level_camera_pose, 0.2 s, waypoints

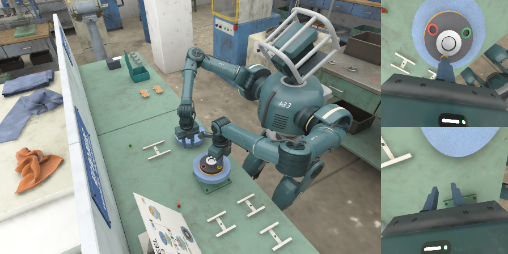R -63 814 848, -1 100 0, 92 1 40, 32. L 77 773 682, -2 100 0, 62 1 78, 0. Base. Camera 912, -4 63 77, 100 6 0
R484704462499600500592501540032 L519693421498600500562501578000 B500500500

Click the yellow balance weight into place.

R484704462500600500592500540032 L519693420499600500562500578000
